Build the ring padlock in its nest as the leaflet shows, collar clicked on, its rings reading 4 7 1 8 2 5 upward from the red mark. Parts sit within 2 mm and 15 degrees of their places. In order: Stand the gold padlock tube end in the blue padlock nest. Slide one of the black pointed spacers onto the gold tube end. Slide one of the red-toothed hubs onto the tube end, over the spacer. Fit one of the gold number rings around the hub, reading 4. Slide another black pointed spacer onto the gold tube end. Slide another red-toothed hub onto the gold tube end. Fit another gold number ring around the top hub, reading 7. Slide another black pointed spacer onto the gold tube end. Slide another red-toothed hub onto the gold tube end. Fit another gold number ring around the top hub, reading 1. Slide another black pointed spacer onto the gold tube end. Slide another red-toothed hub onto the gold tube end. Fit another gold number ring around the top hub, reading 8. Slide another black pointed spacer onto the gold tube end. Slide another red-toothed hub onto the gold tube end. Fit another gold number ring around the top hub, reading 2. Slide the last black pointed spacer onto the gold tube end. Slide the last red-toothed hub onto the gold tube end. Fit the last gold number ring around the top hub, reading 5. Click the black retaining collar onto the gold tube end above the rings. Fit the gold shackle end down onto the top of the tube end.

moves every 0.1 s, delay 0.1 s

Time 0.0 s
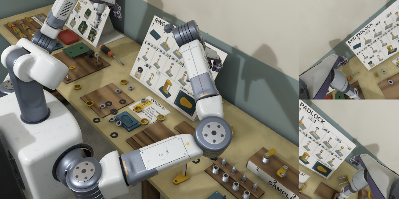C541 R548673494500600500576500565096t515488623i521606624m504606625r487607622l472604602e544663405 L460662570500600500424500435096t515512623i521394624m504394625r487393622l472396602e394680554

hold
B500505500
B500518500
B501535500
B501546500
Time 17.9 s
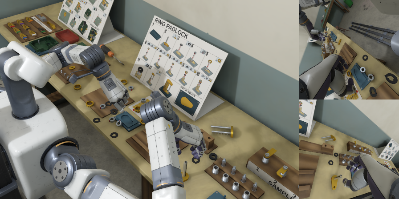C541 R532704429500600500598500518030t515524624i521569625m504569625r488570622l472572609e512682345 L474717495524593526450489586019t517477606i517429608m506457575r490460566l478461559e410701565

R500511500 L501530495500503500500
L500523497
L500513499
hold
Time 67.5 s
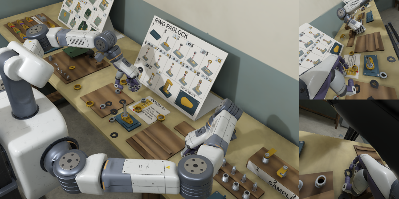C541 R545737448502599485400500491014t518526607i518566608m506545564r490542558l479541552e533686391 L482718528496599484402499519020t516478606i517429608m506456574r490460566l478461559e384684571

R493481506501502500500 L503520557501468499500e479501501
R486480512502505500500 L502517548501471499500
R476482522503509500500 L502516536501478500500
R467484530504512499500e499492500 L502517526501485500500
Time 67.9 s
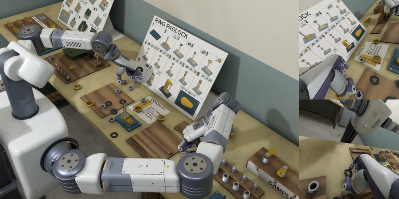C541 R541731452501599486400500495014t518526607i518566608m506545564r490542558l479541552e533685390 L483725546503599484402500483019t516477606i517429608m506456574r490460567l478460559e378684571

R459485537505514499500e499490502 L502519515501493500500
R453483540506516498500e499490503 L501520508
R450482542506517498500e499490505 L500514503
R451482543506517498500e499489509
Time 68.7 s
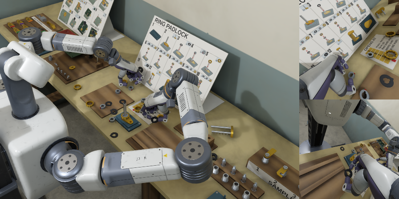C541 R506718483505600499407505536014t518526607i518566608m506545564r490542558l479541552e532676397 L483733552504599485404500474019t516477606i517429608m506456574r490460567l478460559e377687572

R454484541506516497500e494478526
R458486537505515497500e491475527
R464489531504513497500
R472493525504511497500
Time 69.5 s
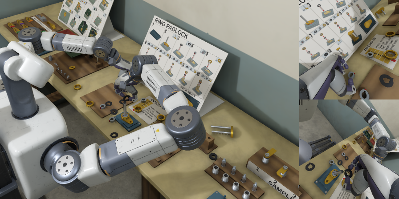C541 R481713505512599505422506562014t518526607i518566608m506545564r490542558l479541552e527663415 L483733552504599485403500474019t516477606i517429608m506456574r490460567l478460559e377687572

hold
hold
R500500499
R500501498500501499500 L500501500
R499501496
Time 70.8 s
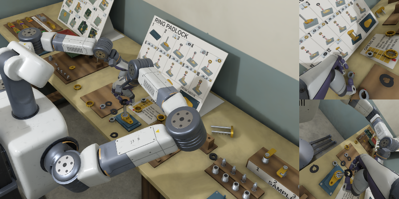C541 R480714501514599503423509564014t518526607i518566608m506545564r490542558l479541552e527661412 L483734552504599485403500474019t516477606i517429608m506456574r490460567l478460559e377688572

R501504501 L500507500
R501504501499500501500 L500506500
R501503500497500503500 L500506500
R501504500495500506500e501504504 L500505500
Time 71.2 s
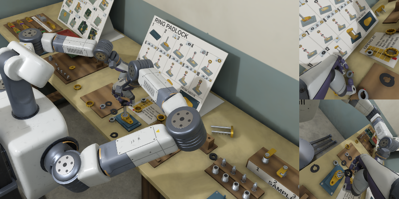C541 R480716501513599502423509564014t518526607i518566608m506545564r490542558l479541552e528663413 L483736552504599485404500474019t516477606i517429608m506456574r490460567l478460559e377689572

R501505501494500508500 L500505500
R501504501494500508500
R500502500
L500501500
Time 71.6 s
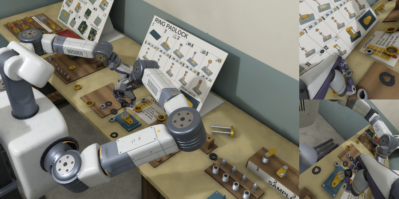C541 R480717501504600495423506563014t517526607i518566608m506545564r490542558l479541552e528665415 L483738552504599485404500474019t516477606i517429608m506456574r490460567l478460559e377690572

Lt501500500
hold
Rt501504497 Lt501496500i500505500
R501503500497500504500r500501499l500500499 Lt501495500
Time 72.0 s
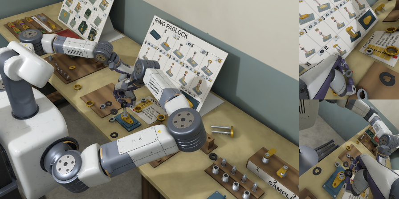C541 R480717501503600494422506563014t518526607i518566608m506545564r490542558l479541552e528666415 L483738552504599485403500474019t517477606i517430608m506456574r490460567l478460559e377690572

R501507501493500509500m500500499 Li501505500
R502511502492500510500l500501499 Li501505500
R501513501494500508500 Li501505500
R500515500 Lt500499500i500505500
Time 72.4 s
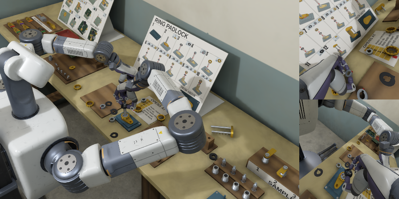C541 R480721501492599485422503562014t519527607i518566608m506545563r490543557l478542551e530671418 L483738552504599485403500474011t518472606i518436608m506456574r490460567l478460559e377690572

R500518500 Lt500501499i500501499r500500499
R500518500e501506502 Lt500498499i500502498m500500498r500500498l501500499
R500518500e501505501 Lt500497499i501503498m500500497r500500497l501500497
R500514500e501504500 Lt500497499m500500497r500500497
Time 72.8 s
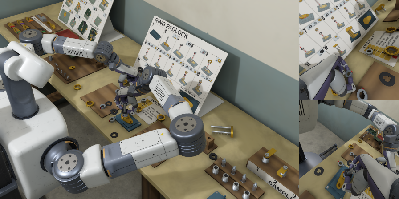C541 R480728501490598484422502563014t519527607i518566608m506545563r490543557l478542551e530674418 L483738552504599485403500474010t518472606i518437607m506456572r490460565l479460558e377690572

R500511500t499503498r500500499e501505501 Lt500496499i501505499m500500497r500500497l501500497
R500507500t500501499i500498499 Lt500498499i500504499m500500497r500500497
Rt500499500i500501500r500500501 Lt500499500i500503499m500500497r500500497l500500498
Rt500497500i500503500r500500501 Lm500500497r500499498l500499498
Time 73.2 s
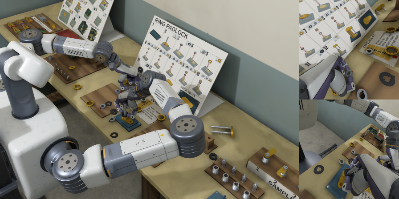C541 R480731501490598485422502563014t518526606i517566608m506545563r490543556l478542551e531676419 L483738552504599485404500474009t518471606i518437608m506456568r490460561l479460555e377690572

Rt500494502i500505500 Lm500500499l500499499
Rt499494500i499507499m500499504r500500502l500500502
Rm500500506r500500504l501498505
Rt498498499m500500506r500498506l500499503
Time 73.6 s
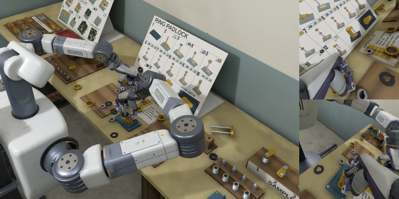C541 R480731501490598485422502563023t518520607i517573608m506544567r490542559l478541553e531676419 L483738552504599485404500474009t518471607i518437608m506456567r490459560l479459554e377690572

Rt499500500m500500506r500499504l501498505
R500499500m500499505
R500498500r500500502
R500490500m500500502l500500502
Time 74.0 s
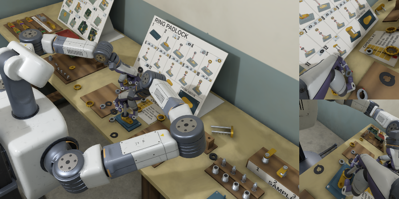C541 R480730501490598485422502563024t517520607i516574608m506543573r490541564l479539558e531675419 L483738552504599485404500474009t518471607i518437608m506456567r490459560l479459554e377690572

R500480500r500500502 L500499500
R500467500r500499501l500500501e496484499 L500493499
R501460500t500498500i500502500r500499501e495481498 L500485497
R512463501500502501500e497486494 L500480492500503500500
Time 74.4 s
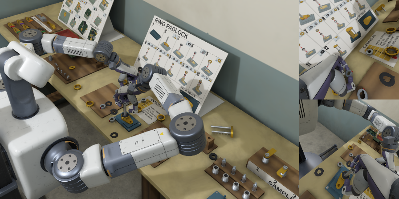C541 R480722501490598485422502563024t517520607i516574608m506544574r490541565l479539559e530673418 L483736552504599485404500474009t518471607i518437608m506456567r490459560l479459554e377689572

R527474501501504502500e501496489 L500479486500507500500
R544496502503507503500e506509483 L501482478500514500500
R555515502504508503500e508518481 L502483469500522500500
R558526502504509503500t499500500 L502481457500530500500
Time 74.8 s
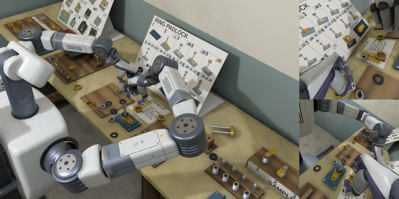C541 R494716502486598489427497569027t517518607i516576608m506544574r490540566l479539559e531672412 L483728544502599485400500491009t518471607i518437608m506456567r490459560l479459554e379686572

R555527502504508502500 L502477448500536500500
R545526501503507501500 L501474440499540501500
R536526501503506501500 L501473437499542501500t499498498i501505498e540494494
R522525501 L501474440499539500500m500500499r500499499e543493491
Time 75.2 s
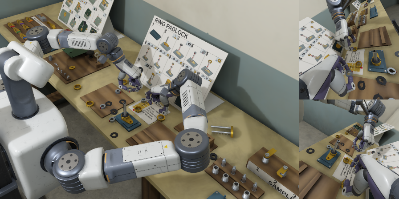C541 R513726503483598495435492575027t516518607i516576608m506544574r490540566l479539559e533681408 L483718522493599486409500541009t518471606i518437608m506456567r490459560l479459554e391685570

R511522500 L501477446500536500500t499497498m500500498r500499498l500500499e543494489
R503514500 L500484460499529500500i501506498m500500497l500499498e535498490
L500491473499523500500t500498499i501505498m500499498r500499498
L500500483499514500500i501506498m500499498
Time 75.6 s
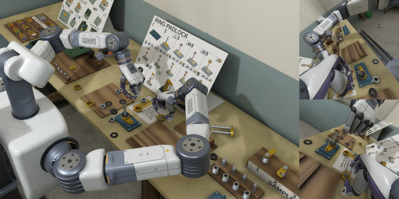C541 R516732503482598496435491576027t516518607i516576608m506544574r490540566l479539559e534684408 L484711505489599489433500575009t517470606i518437608m506456565r490458558l478459552e405683566

L500507486t500499499i501505498
L500507490t499500499i500504498m500500501r500500501l500501501
Lm500501503
Lr500501502l501501502
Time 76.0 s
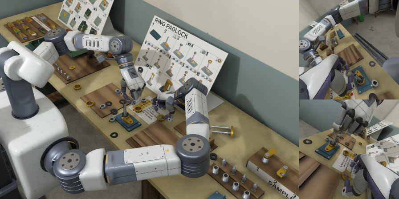C541 R516732503482598496435492576027t516518607i516576608m506544574r490540566l479539559e534684408 L484713501488599490438500578010t517471606i518437608m506456565r490458558l478459553e407684565

Lm500501502
hold
L499501500
R500501500 L497502500500501500500
L495502500501502500500
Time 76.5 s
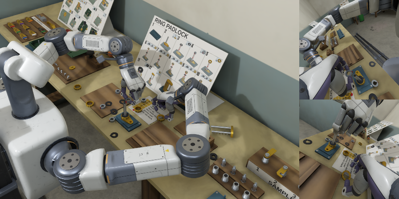C541 R516732503482598496435492576027t516518607i516576608m506544574r490540566l479539559e534684408 L483714501488599490438500578009t517471606i518437608m506457567r490459560l479460554e407684566

R500502500 L494502500501503499500
R500502499500501500500 L494503500
R500502499 L494503499500502499500
R500502500 L494503499500502499500
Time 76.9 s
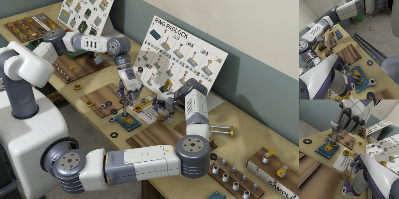C541 R516733503482598496436492576027t516518607i516576608m506544574r490540566l479539559e534685407 L481715501489599491440500580009t517471606i518437608m506457567r490459560l479460554e406685566

R500503500 L496503499500502499500
R500505500 L498504500
R500506499501500500500 L499504500500501500500
R500506499 L500504500
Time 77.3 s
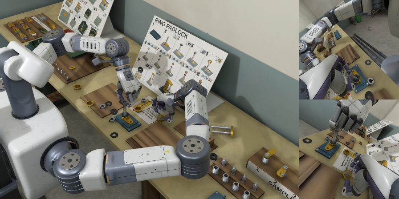C541 R516734503482598496436491576027t516518607i516576608m506544574r490540566l479539559e534686407 L480716501489599491442501581009t517471606i518437608m506457567r490459560l479460554e405686567

R500506500 L500504500
R500506500 L500504500
R500505500 L500504501
R500504500 L500505501
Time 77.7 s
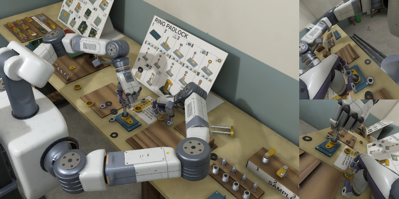C541 R516736502482598497436491576027t516518607i516576608m506544574r490540566l479539559e534687407 L480718501489599491442501582009t517471606i518437608m506457567r490459560l479460554e405687567

R500503500 L500504500
hold
hold
hold
Rt501505500i500495500 L500505500500502500500m500500501
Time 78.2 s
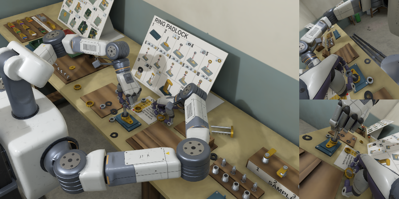C541 R516737502482598497436491576026t516518606i516576608m506544574r490540566l479539559e534687407 L480719501489599491442501582009t517471606i518437608m506457567r490459560l479460554e405688567

L500510500500504500500
Ri501495500 L500516500
Ri500495500 L500517500m500499500
Ri501495500 L500519500e498507501
